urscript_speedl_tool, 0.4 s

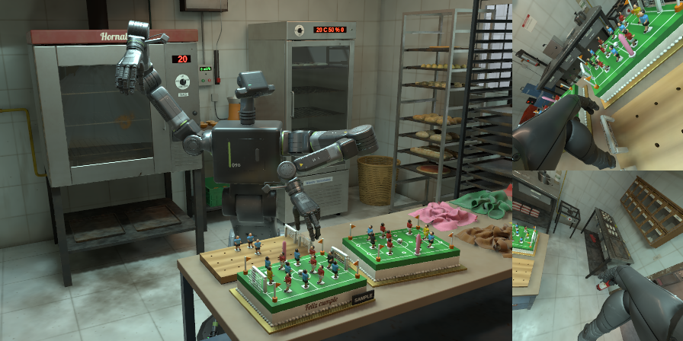R -417 166 1682, 0 100 0, -12 0 -99, 96, tips 15 -12 123, 21 106 124, 4 106 125, -13 107 122, -28 104 102. L 167 659 1578, 13 99 7, -48 0 88, 88, tips 15 5 125, 23 -99 126, 6 -98 125, -10 -41 66, -21 -39 59. Base. Camera 756, 0 26 96, 100 1 0

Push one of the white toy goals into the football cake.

speedl(in_tool([0.000, 0.000, 0.000, 0.00, 0.00, 0.00]), a=5) # right
rq_move(0) # right
set_thumb([0.000, 0.000, 0.000]) # right
set_index([0.000, 0.000, 0.000]) # right
set_middle([0.000, 0.000, 0.000]) # right
set_ring([0.000, 0.000, 0.000]) # right
set_little([0.000, 0.000, 0.000]) # right
speedl(in_tool([0.009, 0.006, 0.055, 0.00, -0.02, 0.02]), a=5) # left
rq_move(50) # left
set_thumb([0.000, -0.013, 0.000]) # left
set_index([0.000, 0.011, 0.000]) # left
set_middle([0.000, 0.015, 0.000]) # left
set_ring([0.000, 0.000, 0.000]) # left
set_little([0.000, 0.000, 0.000]) # left
set_base([0.000, 0.000, 0.000])
